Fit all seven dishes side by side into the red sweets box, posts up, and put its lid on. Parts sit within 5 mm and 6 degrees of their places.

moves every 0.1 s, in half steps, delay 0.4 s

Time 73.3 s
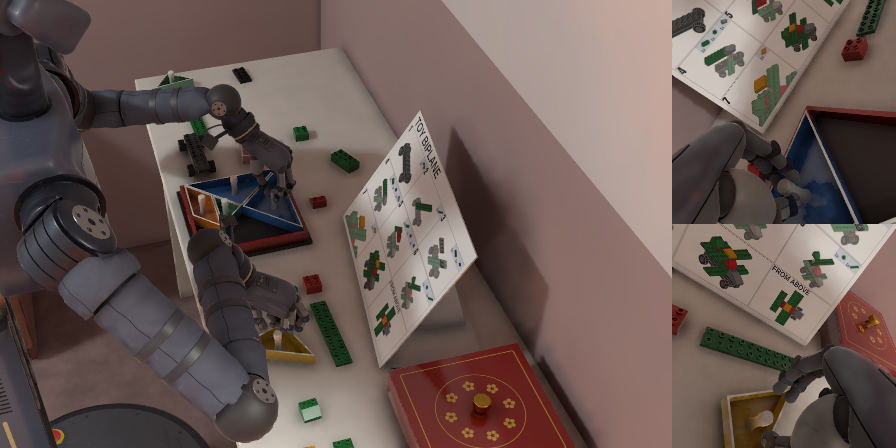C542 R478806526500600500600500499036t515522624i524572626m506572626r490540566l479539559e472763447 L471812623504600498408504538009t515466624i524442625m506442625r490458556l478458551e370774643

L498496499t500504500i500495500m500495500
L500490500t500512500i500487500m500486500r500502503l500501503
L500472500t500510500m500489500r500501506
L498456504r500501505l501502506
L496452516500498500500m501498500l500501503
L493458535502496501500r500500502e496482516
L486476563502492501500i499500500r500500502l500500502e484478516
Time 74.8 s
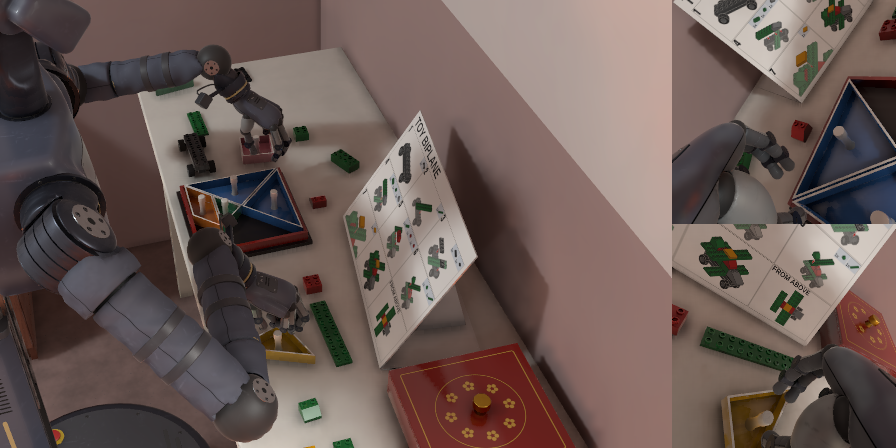C542 R478806526500600500600500499036t515522624i524572626m506572626r490540566l479539559e472763447 L464801650502600499404502528035t514479624i523428625m507428625r490460565l478460558e363762651

L489510542
L495504518
hold
hold
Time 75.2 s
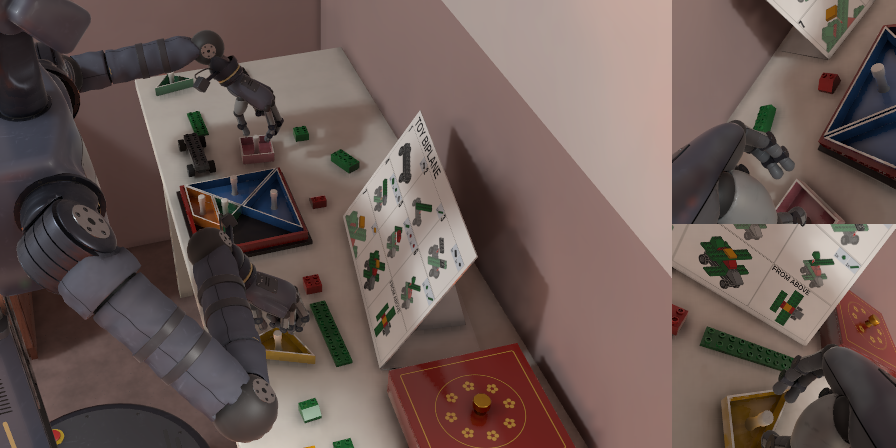C542 R478806526500600500600500499036t515522624i524572626m506572626r490540566l479539559e472763447 L459805671500600500402500520035t514479624i523428625m507428625r490460566l479461560e362760653

L500502500
L500510500t501496500i500504500m500504500
L501518498
L501526498i500504500m500504500
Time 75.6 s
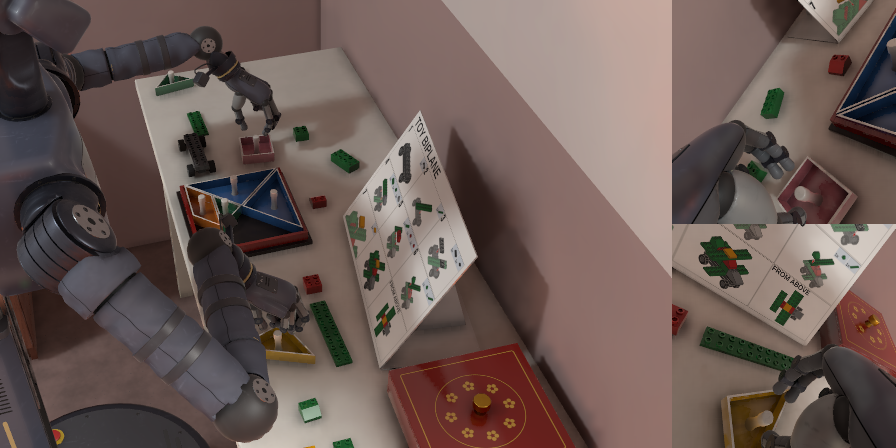C542 R478806526500600500600500499036t515522624i524572626m506572626r490540566l479539559e472763447 L458806674500600500402500519035t514479624i523428625m507428625r490460566l479461560e362760653

L500530500t500497500i500505500m500504500
L500526500m500504500
L500520500t500497500i500505500m500504500
Li500505500m500504500
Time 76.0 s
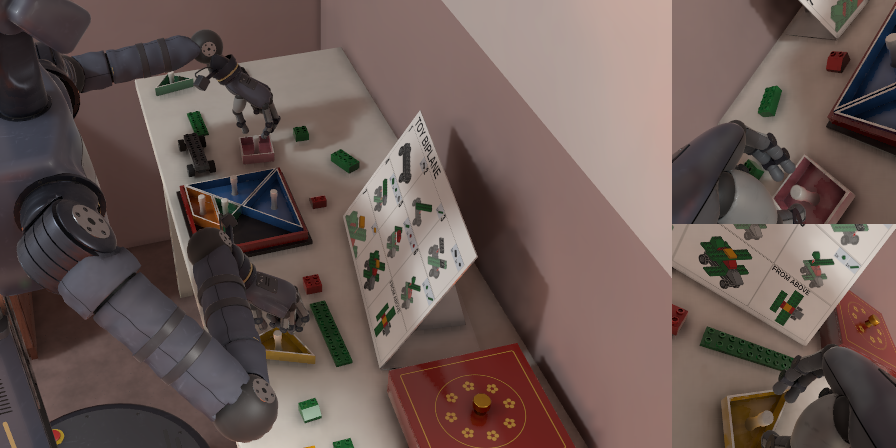C542 R478806526500600500600500499036t515522624i524572626m506572626r490540566l479539559e472763447 L458810674500600500402500519028t515475624i523432625m507432625r490460566l479461560e362761652

Lt500497500i500505500m500504500
Lt500497500i500505500m500504500
L500500500t500497500i500505500m500504500
Lt500497500m500504500
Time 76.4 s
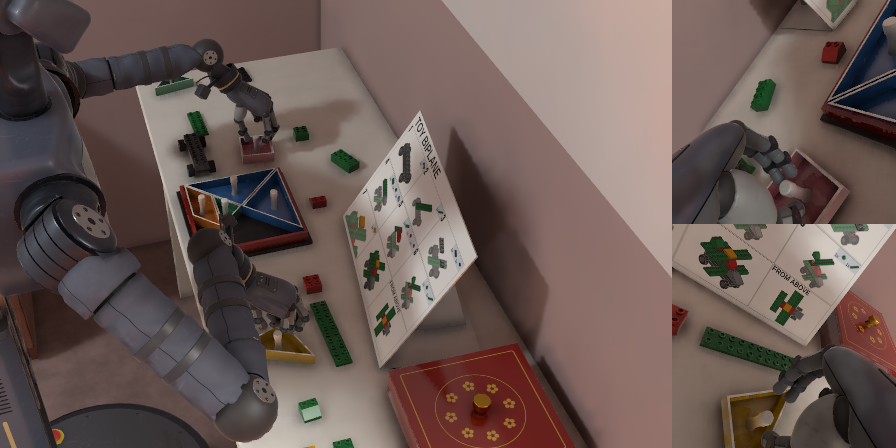C542 R478806526500600500600500499036t515522624i524572626m506572626r490540566l479539559e472763447 L458814674500600500402500519020t515472624i523437625m506437625r490460566l479461560e363763651

Lt500497500i500501500
Lt500497501
Lt500499500i500502500
L500496500t500494498i499505498m500503498r500500498l500499499
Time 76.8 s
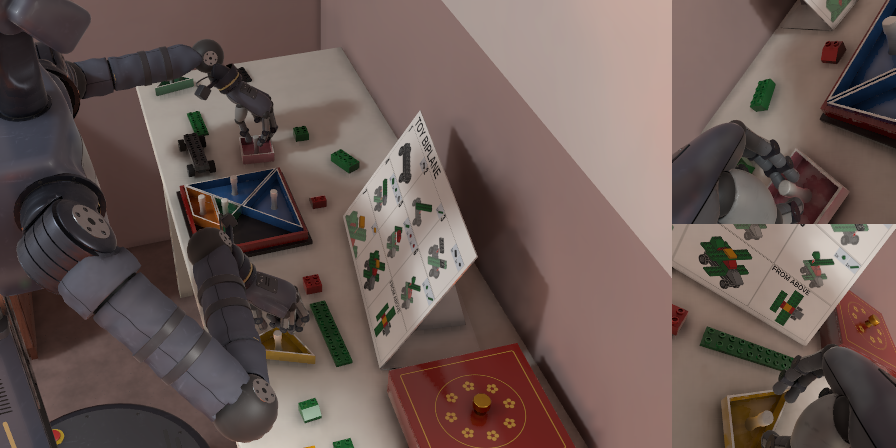C542 R478806526500600500600500499036t515522624i524572626m506572626r490540566l479539559e472763447 L459814674500600500402500519013t515469624i524442626m506441625r490460566l479461560e363763651

L500492500t501489496i499507497m499506497r500500497l500500497
L500478500t501487495i499507497m499506497l501500497
L501462498t501487496i499506498m499506498r500500497l501500497
L498444499r500500497l501499497
L499428497t501489497
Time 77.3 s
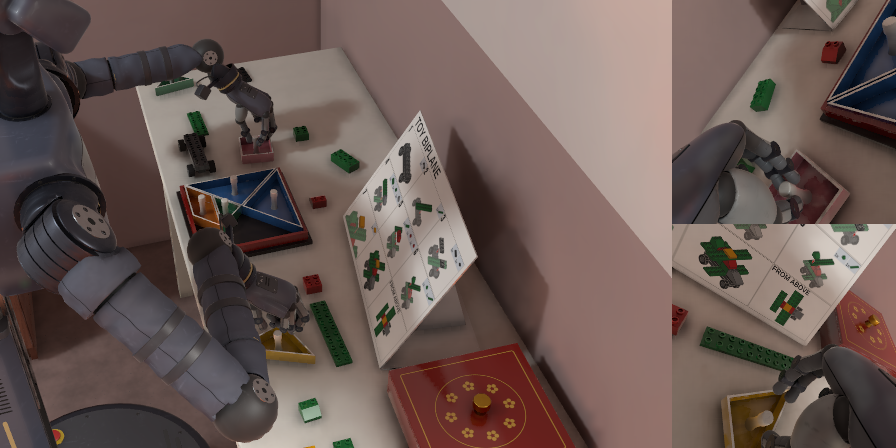C542 R478806526500600500600500499036t515522624i524572626m506572626r490540566l479539559e472763447 L458814674500600500402500519009t515467624i523445625m507443625r490460565l479461559e363763651

L500420484500504500500i499506498m500506497r500500497l500500498
L500422466500508500500l500500498
L501438439500516500500r499500497l500500498
L502458412500524500500
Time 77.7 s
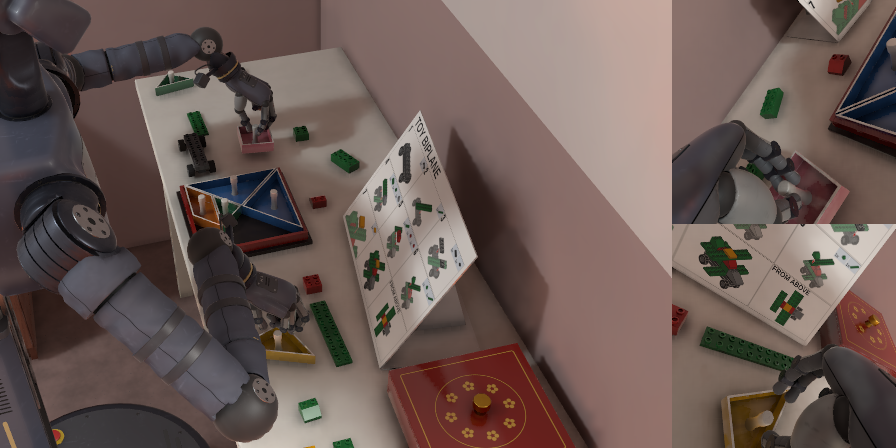C542 R478806526500600500600500499036t515522624i524572626m506572626r490540566l479539559e472763447 L458804674500600500402500519006t515466623i524445625m506444625r491460561l479460555e362760653

L502480396500528500500r500499498l500499498
L500494391500530500500
L500500391498530499500
L502500392497528501500r499499499l500499499
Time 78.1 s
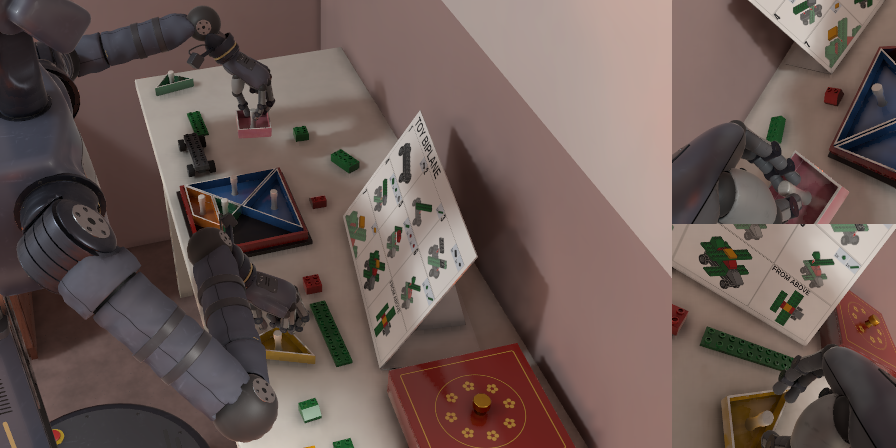C542 R478806526500600500600500499036t515522624i524572626m506572626r490540566l479539559e472763447 L459789662500600501405500530006t516466624i524446625m506444625r490460558l479460553e360754656

L501500394499528502500
L502502392500530500500
L502510392498530499500r500498499e536538481
L501524394498528499500
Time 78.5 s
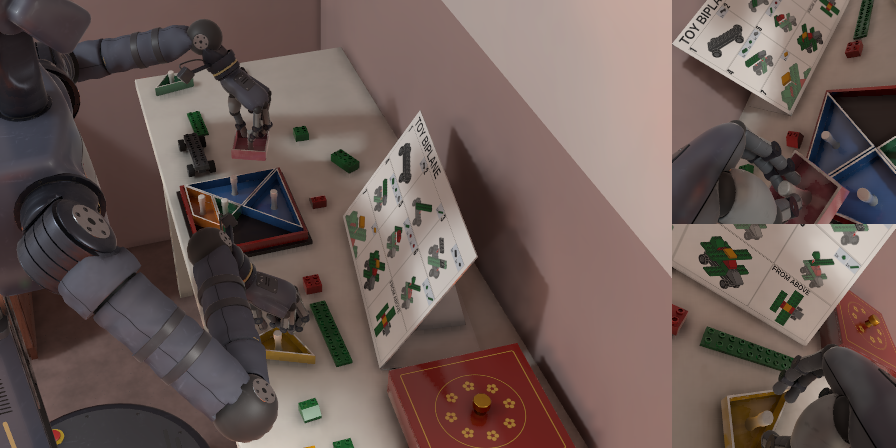C542 R478806526500600500600500499036t515522624i524572626m506572626r490540566l479539559e472763447 L459788641500600501412500548006t516466624i524446625m506444625r491459557l479459551e361755655

L500546407500526500500
L499560427500520500500
L500554454500512500500
L500538479500506500500
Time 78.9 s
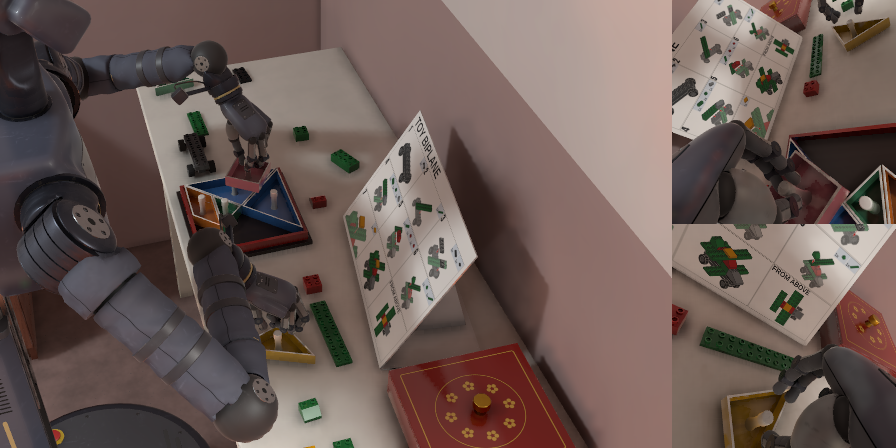C542 R478807526500600500600500499036t515522624i524572626m506572626r490540566l479539559e472763447 L459790618500600501425500566006t516466624i524446625m506444625r490458556l478458551e368761653

L500518496
hold
hold
hold
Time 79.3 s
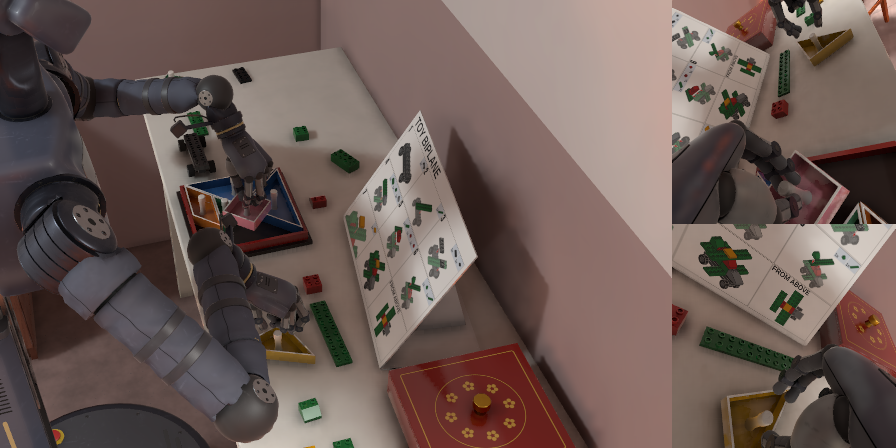C542 R478806526500600500600500499036t515522624i524572626m506572626r490540566l479539559e472763447 L459802604500600501434499575006t516466624i524446625m506444625r490457556l478458551e372770647

L497502501495502497500
L495506504486508492500
L494508506484508491500
L498510504
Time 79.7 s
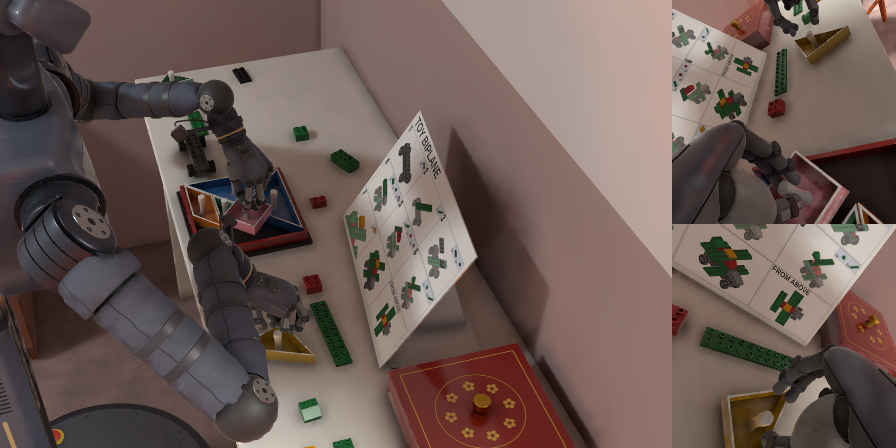C542 R478806526500600500600500499036t515522624i524572626m506572626r490540566l479539559e472763447 L459803604500600501434499575006t516466624i524446625m506444625r490457556l478458551e372770646

L500510500
L501510498
L500510500t500488496i498506498
L497506505
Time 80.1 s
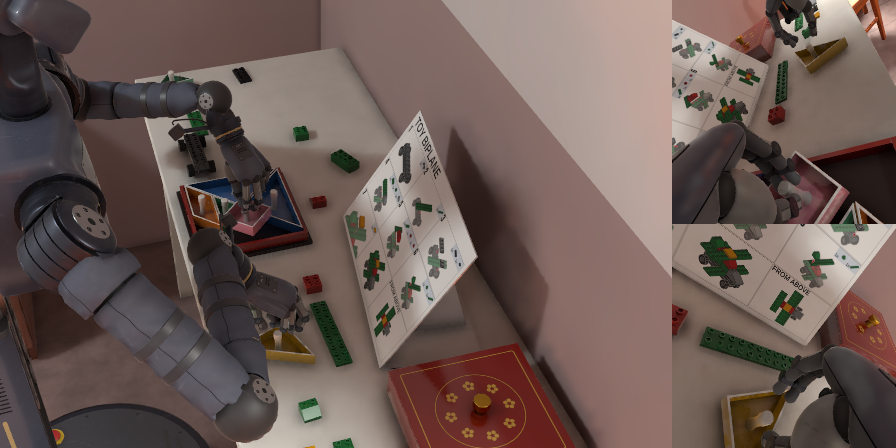C542 R478806526500600500600500499036t515522624i524572626m506572626r490540566l479539559e472763447 L458804604505600492438509578006t516466624i524446625m506444625r490457556l478458551e368770646

L497502510
L498504508
L499508502
L500510500
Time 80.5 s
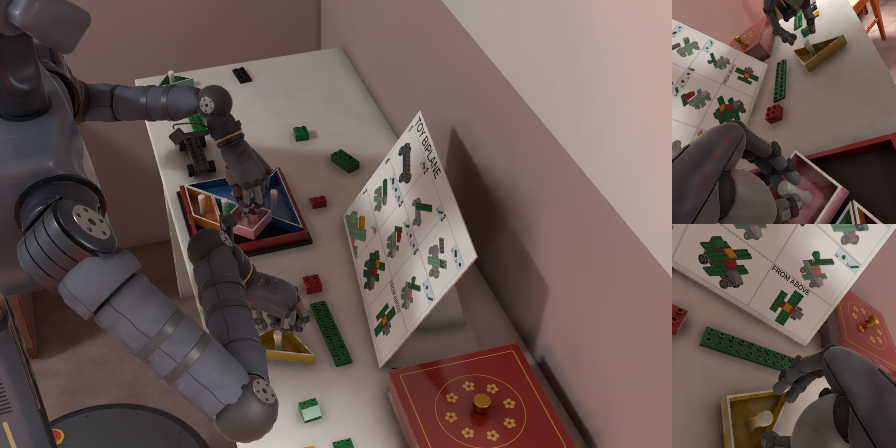C542 R478806526500600500600500499036t515522624i524572626m506572626r490540566l479539559e472763447 L458806604504600492438509578006t515466624i524446625m506444625r490457556l478458551e367770646

L501512498
L499512497504500502500
L499510497
L499508497504500500500
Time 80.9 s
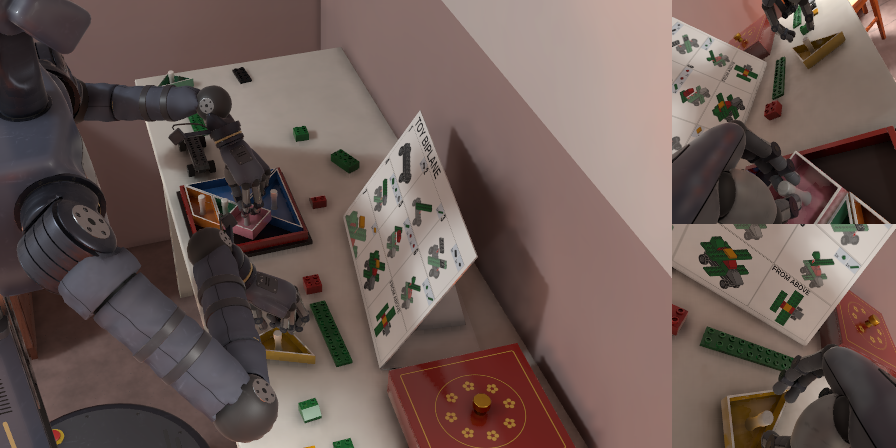C542 R478806526500600500600500499036t515522624i524572626m506572626r490540566l479539559e472763447 L458808605504600492438509578006t515466624i523446625m506444625r490457556l478458551e367770646

L501508498504500500500
L501508498
L500504500
hold
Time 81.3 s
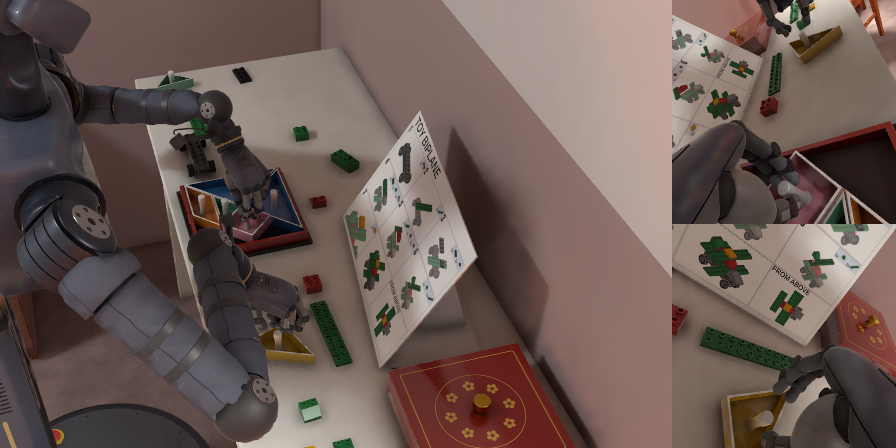C542 R478806526500600500600500499036t515522624i524572626m506572626r490540566l479539559e472763447 L458810605504600494438507578006t515466624i523446625m506444625r490457556l478458551e367771645

hold
R499508502t500502501i500496500m500497500 Lt501490497i499505498m500505498
R499518502t500504501i500494500m500494500 Lt500496499i500502499m500502499
R497524501t500505500i500494500 Lt500501500i500499500m500499500
R497526501t500506500i500494500m500494500 L500500500t500502500i500498500m500498500
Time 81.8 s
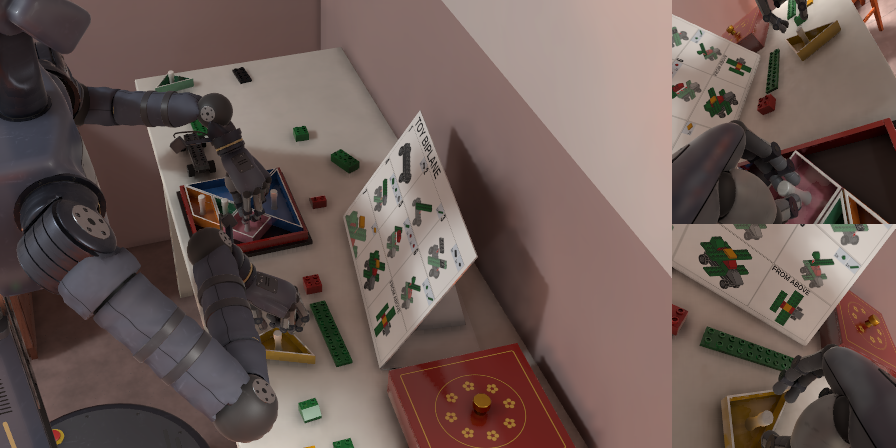C542 R478806526500600500600500499036t515522624i524572626m506572626r490540566l479539559e472763447 L458811605504600496438505578006t515466624i523446625m506444625r490457556l478458551e367771645

R499524502t500506500i500494500m500494500 L500496500t500503500i500497500m500497500
R500518500t500505500i500494500m500494500 L500492500t500504500i500496500m500496500
R500510500t500505500i500494500m500494500 L500474500t500510500i500486500m500488500r500502504l500501503
Rt500506500i500494500m500494500 L498456504i500486500m500488500
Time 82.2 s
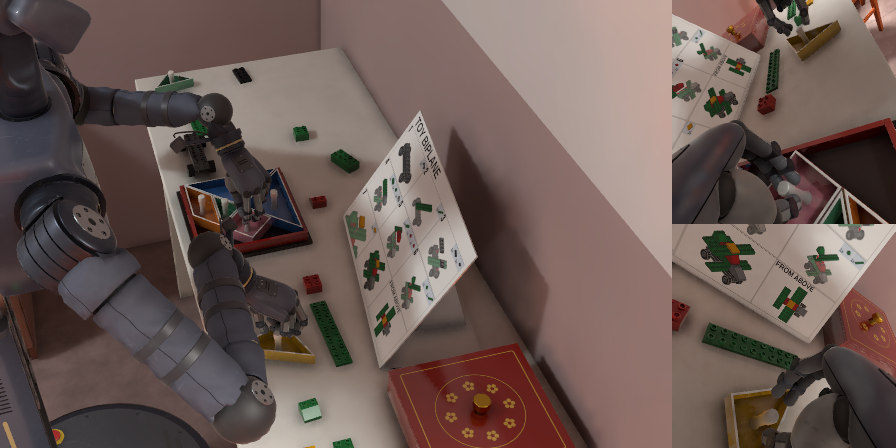C542 R478810526500600500600500499026t515525625i524567626m506567626r490540566l479539559e470765447 L458811605504600496438505578008t515467624i524445625m506443625r490457556l478458551e367771645

Rt500506500 L494452515500494500500i500489500r500502507l501502506
Rt500502499i499498499m500499499 L488458530499488502500l500501504
Rt500506498i499497499m500497498r500500498l500500499 L476476557499480502500r500501504l500500502e456470517
Rt501509496i499496498m500496497r500500497l500500497 L467492582499470502500r500500502l500500502
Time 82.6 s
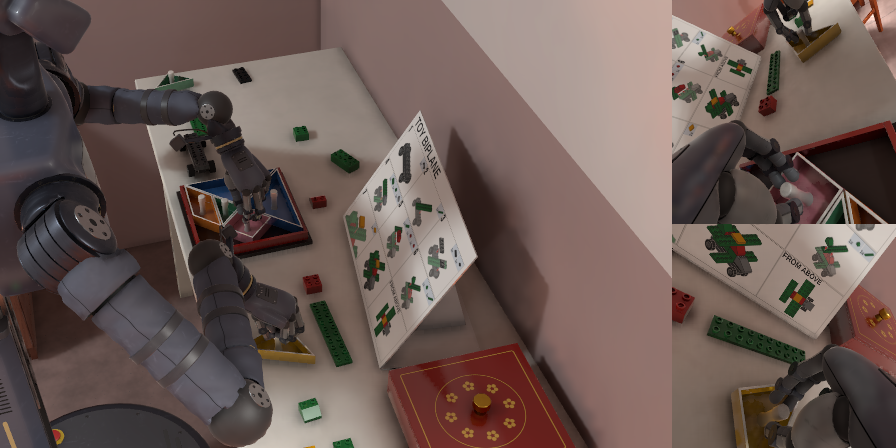C542 R478814526500600500600500499013t515532625i524559626m506559626r490540566l479539559e470766447 L458808605503600496438505578024t515474624i524436625m506434625r490458558l478459552e368769647

Rt501508497i499497499 L460500594499466502500r500500502
Rt500508497i499496498m499495498r500500497 L458500598501464503500r500500502
R500496500r500500497l501501498 L459500601501462503500l500500502e433456502
R500490500l501501498 L459500601501462503500e439472490
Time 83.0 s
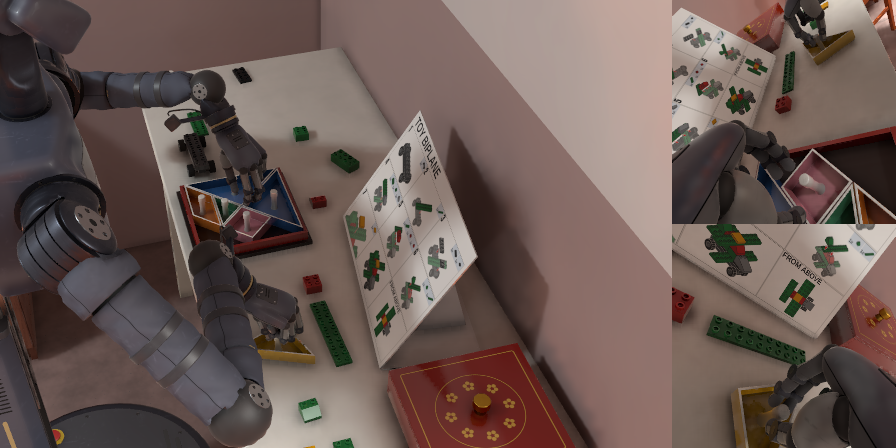C542 R478814526500600500600500499008t515534625i524557625m506558625r490540565l479539559e470766447 L454801614503600496429505570035t515478624i524428625m506428625r490460564l478460557e359763650

R500478500t501508498m500496498r500500497l501501498 L460500599501464503500l501500501
R500464500l500500498e513486505 L459500601501464503500
R500444500r500501497l500500498e519482508 L459502601501462503500
R502430501t501510497m500495498l500500498e521480511 L457502600501462503500
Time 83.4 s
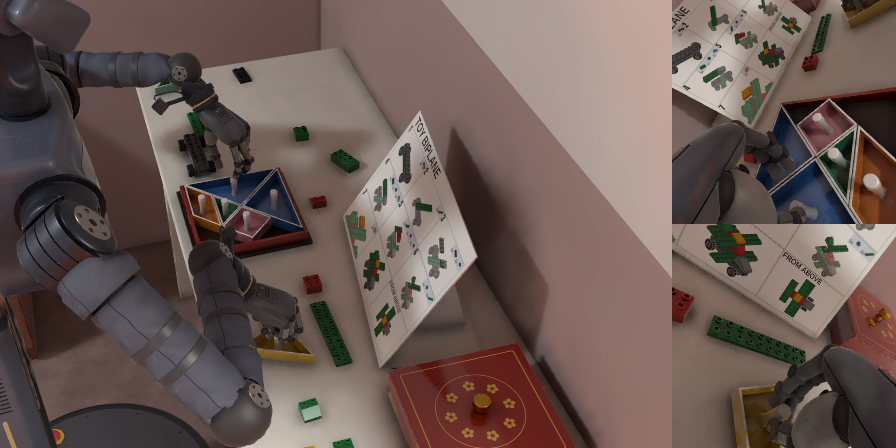C542 R478813526500600500600500499007t515534624i523556625m506557625r490540562l479540556e470765447 L446800636503600496412504548035t515478624i524428625m506428625r490460566l478461559e344753651

R504434509500492500500t501511497i499496499r500501498l500501498e523478512 L457500600501464503500
R509450521500480500500t501513496i499495498m500494497r500501498 L459500601501464503500
R517472539500464500500 L459500601501462503500
R527490555500450500500i499493498m500492497r499501499l500501499 L459502601503462504500
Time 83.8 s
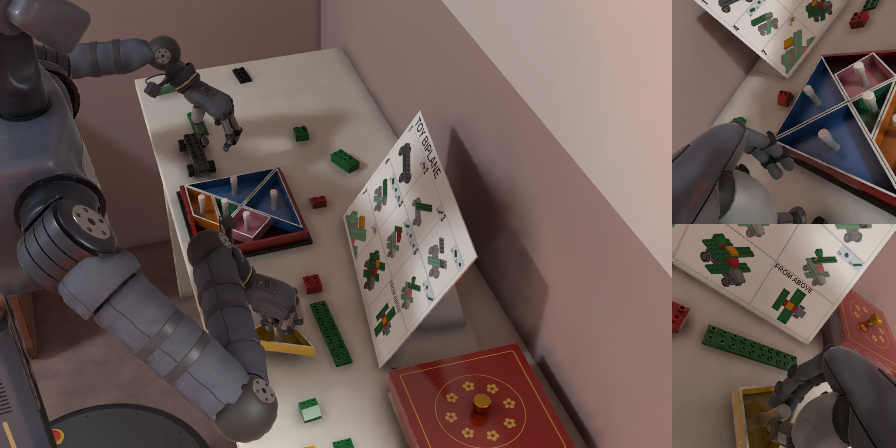C542 R478804526500600500600500499007t515534624i524556625m506557625r490541559l479540553e473762449 L437800658502600497402503522035t515478624i524428625m506428625r490460566l479461559e336753647

R529498564500442500500i499494498r499501499 L460502599503464504500
R527500567500440500500 L460500599502464501500
R524500572500438500500e522472514 L459498601502462501500
R521500575502438501500e523472521 L459500601502462501500
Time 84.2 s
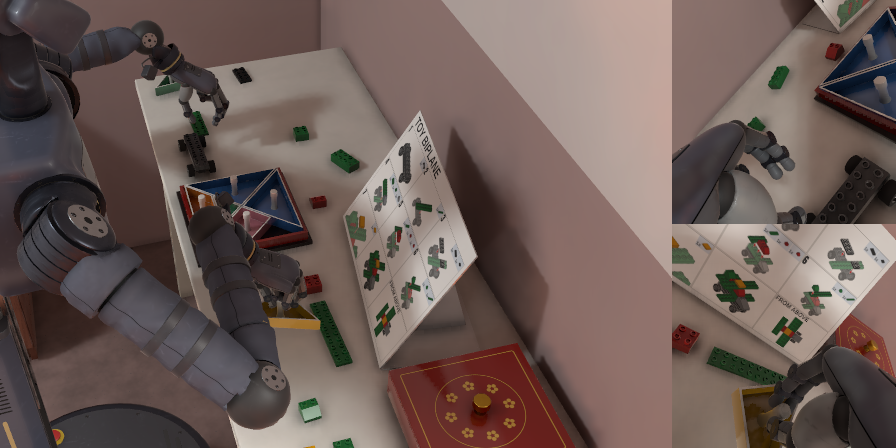C542 R481795533500600500598500518007t515535624i524556625m506558625r490542557l478541551e478757450 L428800680502600497400501494035t515478624i524428625m506428625r490460566l479461559e333753645

R515500574502438501500e521476525 L459500601502464501500
R507500575503436499500e520478534 L459502601501464503500
R500498575503436499500 L459506601503462504500
R493500576502438501500 L460514599504462502500
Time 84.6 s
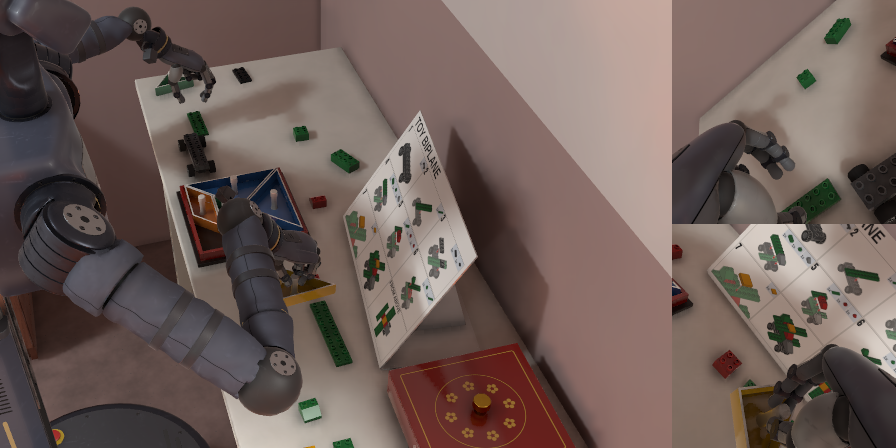C542 R486795545500600499584501555007t515535624i524556625m507557625r490542556l478542551e481753452 L420800699501600498405501470035t515478624i524428625m506428625r490460566l479461559e334753645

R483500573502438501500 L462520595504464502500e534484525
R473500570503438499500 L463524589502468501500e539482528
R463500564503438499500 L472518569502476501500
R454500559500438500500 L483512543502484501500
